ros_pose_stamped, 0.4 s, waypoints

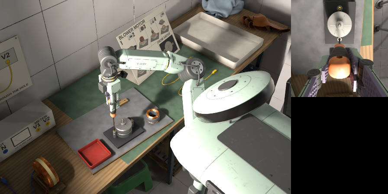R 630 114 1104, 0 1 -100, -100 1 0, 31. Base. Camera -247 676 2148, 54 -47 -70, -65 -76 0
pose: {position: {x: 0.6301, y: 0.1136, z: 1.1045}, orientation: {x: -0.704, y: 0.710, z: 0.003, w: 0.003}}
gripper: {position: 0.0310}
base: {forward: 0.0000, left: 0.0000, turn_left: 0.000}

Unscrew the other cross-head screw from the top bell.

pose: {position: {x: 0.6302, y: 0.1135, z: 1.1027}, orientation: {x: -0.863, y: 0.505, z: 0.003, w: -0.002}}
gripper: {position: 0.0218}
